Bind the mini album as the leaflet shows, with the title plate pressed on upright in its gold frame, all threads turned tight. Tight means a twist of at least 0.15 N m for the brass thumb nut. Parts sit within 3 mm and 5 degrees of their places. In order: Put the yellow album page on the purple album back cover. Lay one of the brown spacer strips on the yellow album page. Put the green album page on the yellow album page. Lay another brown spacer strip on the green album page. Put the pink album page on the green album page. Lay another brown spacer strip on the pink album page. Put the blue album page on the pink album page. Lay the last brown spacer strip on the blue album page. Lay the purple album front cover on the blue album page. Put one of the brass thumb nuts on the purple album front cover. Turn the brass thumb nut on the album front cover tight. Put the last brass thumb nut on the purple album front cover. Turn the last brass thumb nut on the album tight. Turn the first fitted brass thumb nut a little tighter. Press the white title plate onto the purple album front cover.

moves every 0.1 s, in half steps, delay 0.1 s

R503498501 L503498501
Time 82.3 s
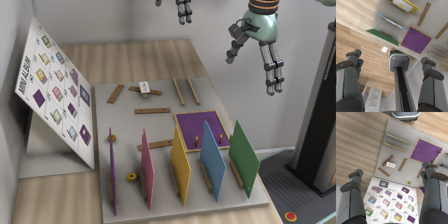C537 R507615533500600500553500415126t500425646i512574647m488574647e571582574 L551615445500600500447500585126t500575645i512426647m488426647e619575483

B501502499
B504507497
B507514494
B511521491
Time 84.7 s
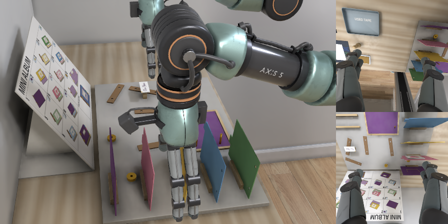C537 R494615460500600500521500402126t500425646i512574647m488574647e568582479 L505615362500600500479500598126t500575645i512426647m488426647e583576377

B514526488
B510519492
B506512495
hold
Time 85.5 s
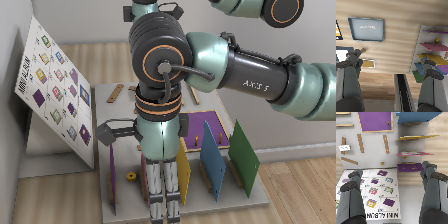C537 R491615454500600500518500402126t500425646i512574647m488574647e565582468 L500615356500600500482500598126t500575645i512426647m488426647e576576366

hold
hold
hold
hold
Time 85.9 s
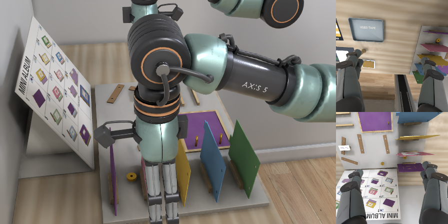C537 R491615453500600500518500402126t500425646i512574647m488574647e565582468 L499615355500600500482500598126t500575645i512426647m488426647e576575366

hold
hold
hold
hold
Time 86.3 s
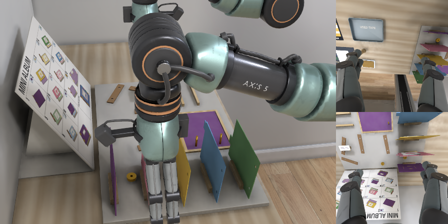C537 R491615453500600500518500402126t500425646i512574647m488574647e565582468 L499615355500600500482500598126t500575645i512426647m488426647e576575365

hold
hold
R504494505497512504500 L507500510506508504500t500497500i500503500m500503500
R506490508494526510500 L511504519514520506500t500489500i500511500m500511500
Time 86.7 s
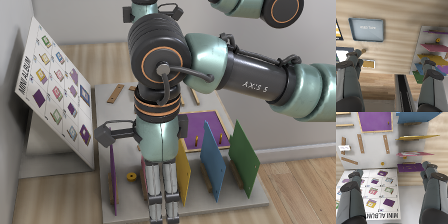C537 R491615453500600500517500401126t500425646i512574647m488574647e565582468 L499615355500600501483499599126t500575645i512426647m488426647e576575365

R508488512489540519500 L518510529522532509500t500488500i500512500m500512500
R507486514485552523500 L524512540528540513500t500489500i500511500m500511500
R508482516479560521500 L525514543531544518500t500492500i500511500m500511500
R509478518476566518500 L525516541533544522500t500494500i500511500m500511500
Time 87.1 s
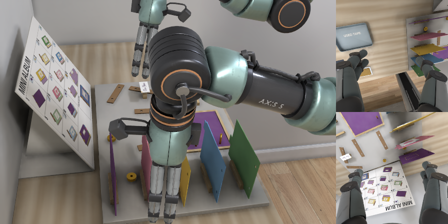C537 R491612456485599493484490402126t500425646i512574647m488574647e571586472 L503618363495598519509481598105t500562646i512439647m488439647e581580364

R512472521472574511500 L523518542532544525500t500495500i500511500m500511500
R515466522467576505500 L522516541531544527500t500494500i500511500m500511500
R518460524465578497500 L521514539530540530500t500493500i500511500m500511500
R522454527462580490500 L522516541529540533500t500492500i500511500m500511500
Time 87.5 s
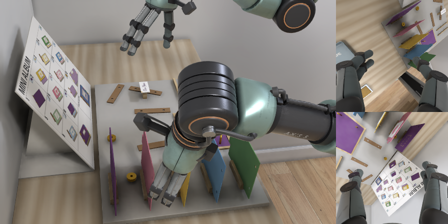C537 R494606460471594484437469429126t500425646i512574647m488574647e578590482 L507621373487589545545465582085t500555646i512453647m488453647e590586361

R524452526460580486500 L523516542528538535500t500492500i500511500m500511500
R521456525463572487500 L522514541527536538500t500491500i500512500m500512500
R516466519471556490500 L522516541526534541500t500491500i500512500m500512500
R511478513479538494500 L524518540525532541500t500491500i500512500m500512500
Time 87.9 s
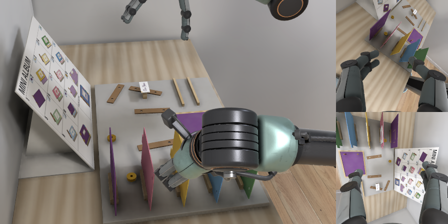C537 R498597465468592476410463478126t500425646i512574647m488574647e579589498 L511624381482575564572466560065t500547646i512464647m488464647e600590358

R506490504490518498500 L524518540524528544500t500490500i500513500m500513500
R502496499497506499500 L522518541524526546500t500489500i500506500m500506500
L521518543524524549500t500488500i500506500m500506500
R502498499 L521518543523522547500t500487500
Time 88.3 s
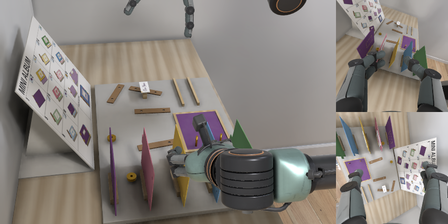C537 R499594466466590473407464499126t500425646i512574647m488574647e580588504 L516628392476551583593487534038t500533646i512477647m488477647e607593358

R503498501 L519514535518516538500t500497499i500505499m500505499
L514508524512510530500t500491496i500509497m500509497
L509504514t500497499i500501499m500501499
Lt500491498i500504499m500504499
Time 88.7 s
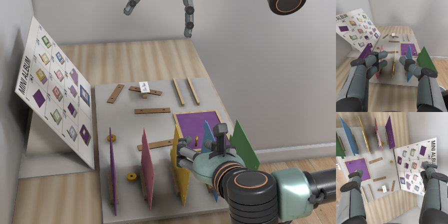C537 R499594467466590473407464499126t500425646i512574647m488574647e579588504 L519631399475534591597508524022t500523644i512484645m488484645e611594360

L502498499501500502500t500489497i500505498m500505498
Lt500500501i500496501m500496501
hold
Lt500506503
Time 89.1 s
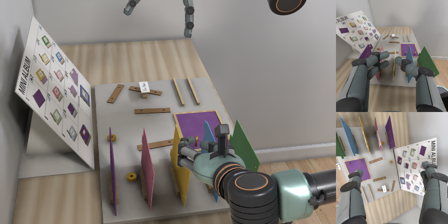C537 R499594466466590473407464499126t500425646i512574647m488574647e579588504 L519631399474533591597509524014t500516643i512485645m488485645e611594360

hold
R504496500 L504496500
L506496499
hold
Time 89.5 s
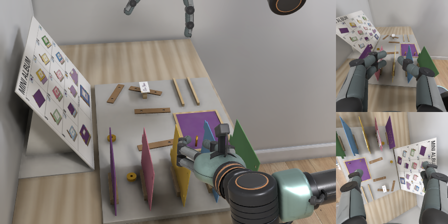C537 R499594467466590473407464499126t500425646i512574647m488574647e579588504 L520631399474533591597509524023t500521645i512480646m488480646e611594360

hold
hold
R503502501 L502502499
R503510501e497512499 L502510499e496512500
R504524498e496528497 L502524499e496528500
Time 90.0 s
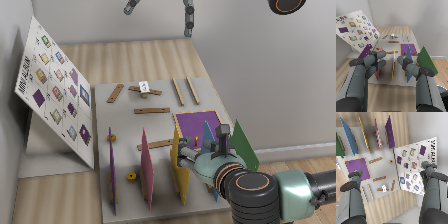C537 R499595467466590473407464499126t500425646i512574647m488574647e580588504 L520632399474533591597509524023t500521645i512480646m488480646e611594360

R504538498e498540496 L502538499e496538500
R502546499e504542498 L502546499e496538500
R502548499e504542498 L502548499e496540500
R503540501e499540498 L503542501e496540500
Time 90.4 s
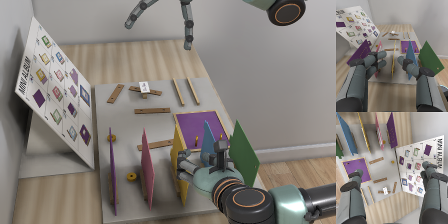C537 R499604466466590473407464499126t500425646i512574647m488574647e580595504 L520641399474533591597509524023t500521645i512480646m488480646e611601360

R503538501e497540499 L503538501e497540499
R503536501e497540499 L503536501e497540499
R502538499e497540499 L502538499e497540499
R502536499e496540497 L502536499e497540499
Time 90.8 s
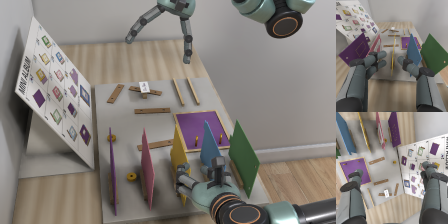C537 R499613467466590473407464499126t500425646i512574647m488574647e580604504 L520650399474533591597509524023t500521645i512480646m488480646e611610360

R504538498e499542498 L502538499e497542499
R504540498e499542498 L502540499e497542499
R503540501e499542498 L503540501e497540499
R503536501e497540499 L503536501e498540501
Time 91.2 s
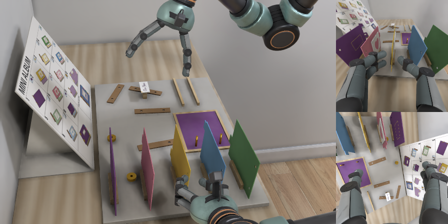C537 R499622466466590473407464499126t500425646i512574647m488574647e580613504 L520659399474533591597509524023t500521645i512480646m488480646e611619360

R502528499e491538500 L503528501e500540500
R502514499e490526498 L502516499e500528500
hold
hold
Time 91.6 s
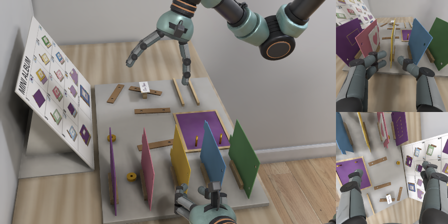C537 R499627467466590473407464499126t500425646i512574647m488574647e579621504 L520664399474533591597509524023t500521645i512480646m488480646e611628360

hold
hold
L502498499
hold
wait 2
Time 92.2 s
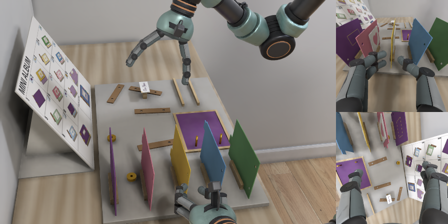C537 R499627466466590473407464499126t500425646i512574647m488574647e579621504 L520664399474533591597509524023t500521645i512480646m488480646e611627360

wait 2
L499506516
L494512534499500503500
L491514545
L489516545
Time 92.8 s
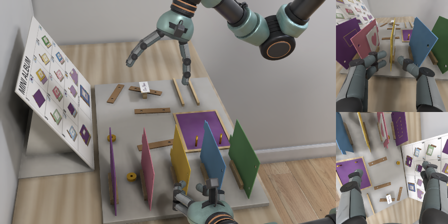C537 R499627466466590473407464499126t500425646i512574647m488574647e579621504 L519666404474533591597510524023t500521645i512480646m488480646e610627363

L491512537498498501500
L496508524
L499504512
hold
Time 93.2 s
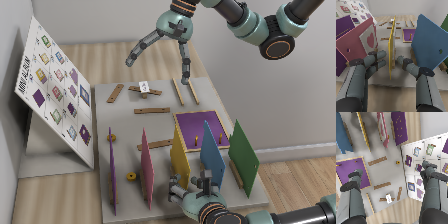C537 R499627467466590473407464499126t500425646i512574647m488574647e579621504 L517669411473534590596511525023t500521645i512480646m488480646e608627368

hold
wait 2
Lt500496500i500503500m500503500
Lt500495500i500504500m500504500
Lt500495500i500504500m500504500
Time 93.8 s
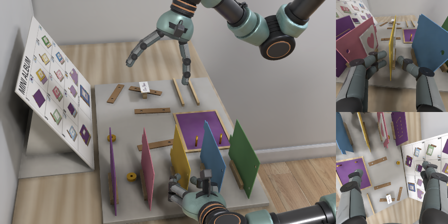C537 R499627467466590473407464499126t500425646i512574647m488574647e579621504 L516669411473534590596511525023t500520646i512480646m488480646e608627369

Lt500495500i500504500m500504500
Lt500495500i500504500m500504500
Lt500495500i500504500m500504500
Lt500495500i500504500m500504500
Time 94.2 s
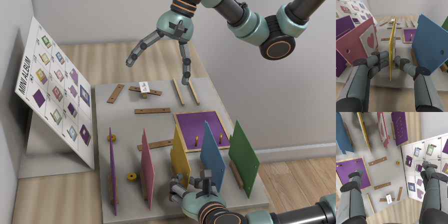C537 R499627467466590473407464499126t500425646i512574647m488574647e579621504 L516669411473534590596511525010t500513645i512486646m488486646e608627369

Lt500495500i500504500m500504500
Lt500495500i500504500m500504500
Lt500496500i500504500m500504500
R505500496 L502496499i500505500m500504500
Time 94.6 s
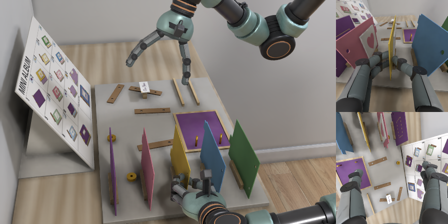C537 R499627467466590473407464499126t500425646i512574647m488574647e579621504 L516669411473534590596511525001t500508646i512490647m488490646e608627369

R510502480499500498500 L502482499t500499500i500501500m500501500
R519506457496500495500 L502464499t500491495i500506497m500506497
R530514428494502492500 L502452499503500496500t500482490i500512494m500512494
R538520408492504488500 L503446501506502488500t500477486i500517491m500516492
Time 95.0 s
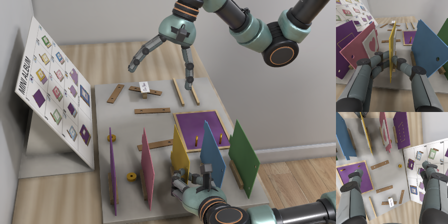C537 R501629460468590471406467500126t500425646i512574647m488574647e580623498 L516664411473534590596511525000t500507645i512491647m488492646e609627369

R532514420493504490500 L499448503507502472500
R524510444495502494500 L495452504509502458500
R514506473 L492458511509502449500t500479488m500516492
R505500496 L491464513507504446500
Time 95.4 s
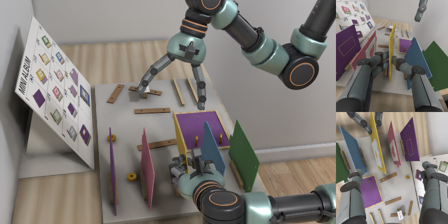C537 R507632444473591468404473503126t500425646i512574647m488574647e586626474 L516653412483535592596486524000t500505645i512492646m488492646e606626370

L490468516503504443500
L488472517501502442500
L485474519498500441500
L481474520494500443500
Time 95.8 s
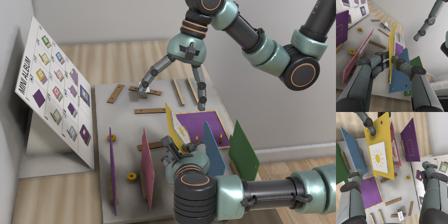C537 R507632445473591468404473503126t500425646i512574647m488574647e586626473 L513647415500537593581446521000t500505645i512492646m488492646e594621370

L476476525489500445500
L474478528485498445500
L469480533483496446500
L469480533482496449500
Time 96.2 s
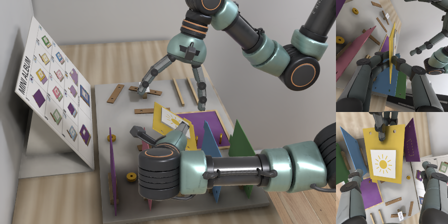C537 R507632444473591468404473503126t500425646i512574647m488574647e586626473 L508643421516542589552419528000t500505645i512492646m488492646e580612372

L476482525483496461500
L486486513488496475500
L498492505494498487500
hold
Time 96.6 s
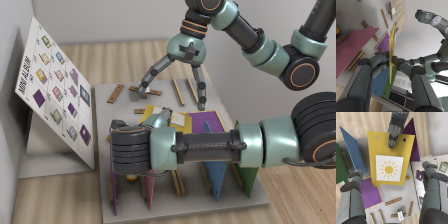C537 R507632445473591468404473503126t500425646i512574647m488574647e587626473 L503640426525546585529412539000t500505645i512492646m488492646e567599374

hold
hold
hold
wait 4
R501514493497508495500
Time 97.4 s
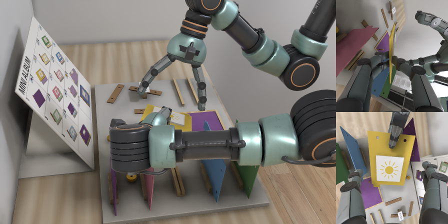C537 R507632445473591468404473503126t500425646i512574647m488574647e587626473 L503640426526546585528412539000t500505645i512492646m488492646e567598374

R499532485495516489500
R497542479495516489500
R495544480497512493500 Lt500480488i500517491
R496536487
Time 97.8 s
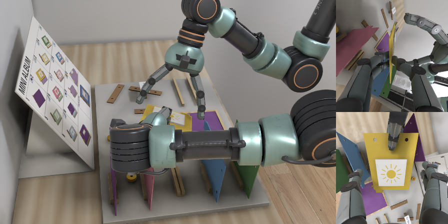C537 R507638442476591467403479512126t500425646i512574647m488574647e588626470 L503640426526546585528412539000t500505645i512492646m488492646e567598374

R497524490
R500510496498502501500
hold
hold
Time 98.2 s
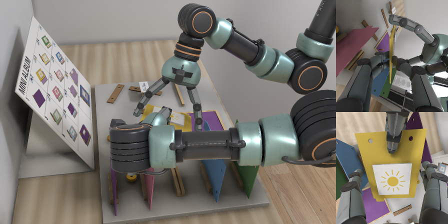C537 R505644439476591467403480515126t500425646i512574647m488574647e590627469 L503640426526546585528412539000t500505645i512492646m488492646e567598374

R500498500
hold
R502498499t500504500i500496500m500496500
Rt500512500i500488500m500488500
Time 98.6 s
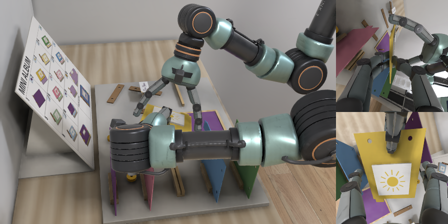C537 R505644440476591467403480516126t500425646i512574647m488574647e590627469 L503640426526546585528412539000t500505645i512492646m488492646e567598374

hold
Rt500510499i500489499m500489499
Rt500503502i500499501m500499501
Rt500511504i500492503m500492503
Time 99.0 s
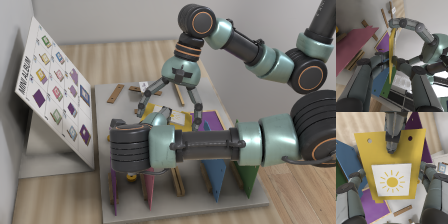C537 R505644440476591467403480516115t500433645i512565646m488565646e590627469 L503640426526546585528412539000t500505645i512492646m488492646e567598374

Rt500522505i500484504m500484504
Rt500524504i500481504m500481504
Rt500526502i500479502m500479502
hold
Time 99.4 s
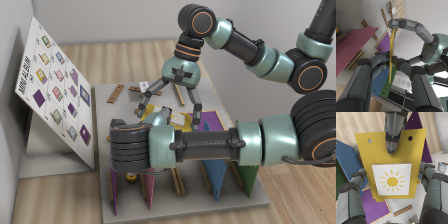C537 R505644439476591467403480516113t500434647i512564647m488564647e590627469 L503640426526546585528412539000t500505645i512492646m488492646e567598374

hold
Lt500490495i500509496m500508496
Lt500499500i500500501m500501500
Lt500502500i500498500m500499500
Lt500502500i500497500m500498500
Lt500503499i500496499m500497499
Lt500510500i500492500m500492500
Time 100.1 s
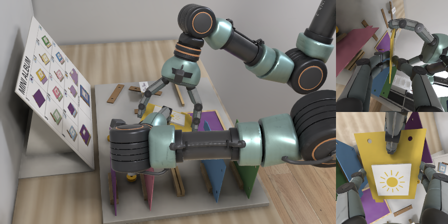C537 R505644440476591467403480516112t500434646i512563647m488563647e590627469 L503640426526546585528412539001t500508645i512490646m488490646e567598374

Lt500513500i500491500m500489500
Lm500492501
hold
hold
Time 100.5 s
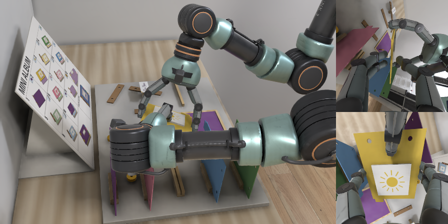C537 R505644439476591467403480516112t500434646i512563647m488563647e590627469 L503640426526546585528412539020t500519645i512482646m488481646e567598374

R504502509 L500492491
R510512526 L494484474
R510516553504492500500 L492478461
R501514580510478497500 L493476459
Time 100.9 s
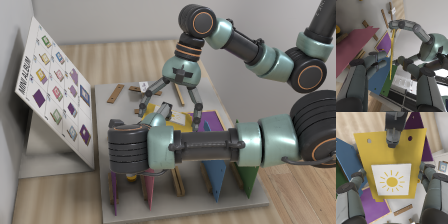C537 R506646442476591467403480516112t500434646i512563647m488563647e591627472 L502639423526546585528412539024t500521645i512480646m488480647e566597372

R501508599515466495500 L495482471
R514506611521458492500 L498490487
R535510610522456491500
R556520597524462490500
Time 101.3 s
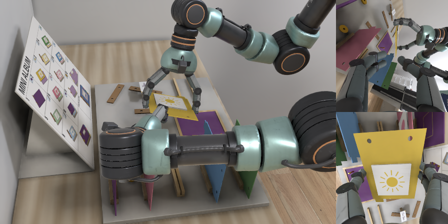C537 R508649463487595473402483490112t500434646i512563647m488563647e586625496 L500635417525546585528412539024t500521645i512480646m488480647e565596369

R575536577525476488500
R584554550525496488500
R579570522523510489500
R561578493521520492500
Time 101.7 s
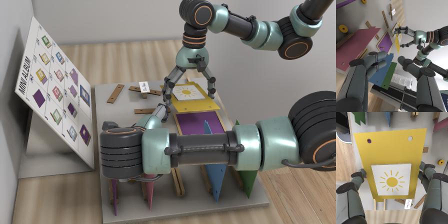C537 R523657480499599489404496471112t500434646i512563647m488563647e596624510 L501635417526546585528412539024t500521645i512480646m488480647e565596369

R541574484515520495500
R517554489506512499500
R505532497502504499500
hold
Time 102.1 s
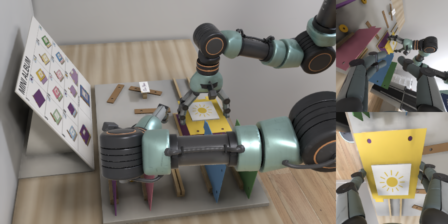C537 R532672479502600499401502483112t500434646i512563647m488563647e607628498 L501635417526546585528412539024t500521645i512480646m488480647e564596369

hold
hold
R502498499
hold
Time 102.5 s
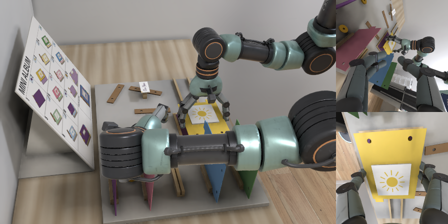C537 R532674479503600499401503483112t500434646i512563647m488563647e607628498 L500635417526546585528412539024t500521645i512480646m488480647e565596369

R502498499
hold
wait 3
R503500501501500502500
R501502502
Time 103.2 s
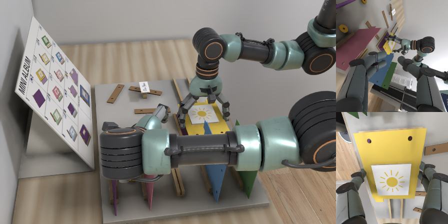C537 R532674479503600499401503483112t500434646i512563647m488563647e607628498 L500635417526546585528412539024t500521645i512480646m488480647e565596369

R503504501
R503506501502500499500
R503512501
R502518499
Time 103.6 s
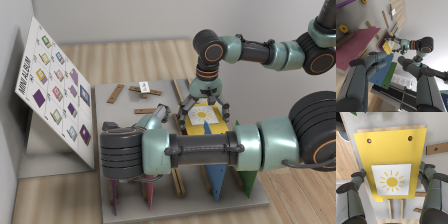C537 R532676480503600500401503483112t500434646i512563647m488563647e607628498 L501635417526546585528412539024t500521645i512480646m488480647e565596369

R502520499
R502520499
R502512499
hold
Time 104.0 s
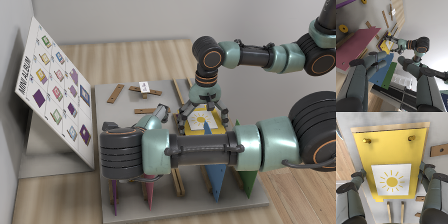C537 R532680480503600500401503483112t500434646i512563647m488563647e608629497 L500635417526546585528412539024t500521645i512480646m488480647e565596369

hold
Rt500521503i500484503m500484503
Rt500509502i500493502m500493502
Rt500499500i500501500m500501500
Rt500498500i500501500m500502500
Rt500497500i500503500m500503500
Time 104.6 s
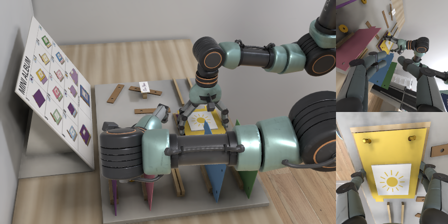C537 R532681480502600500401502483115t500433646i512564647m488564647e608629497 L501635417526546585528412539024t500521645i512480646m488480647e564596369

Rt500497500i500504500m500504500
Rt500494500i500508500m500508500
hold
Ri500506500m500506500
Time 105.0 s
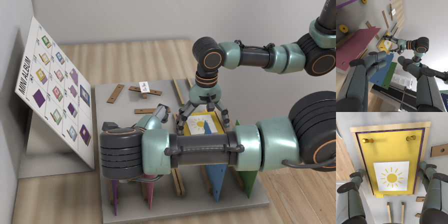C537 R532681480503600500401503483125t500428646i512570647m488570647e608629497 L500635417526546585528412539024t500521645i512480646m488480647e564596369

Ri500502500m500502500
Rm500499500
R502482499i500499500
R502464499m500499500
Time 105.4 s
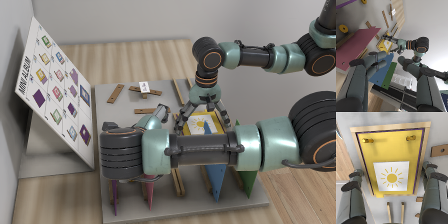C537 R532680480503600500401503483126t500424646i512575647m488574647e608629497 L500635417526546585528412539024t500521645i512480646m488480647e564596369

R502454499
R502452499
R502468499
R503488501
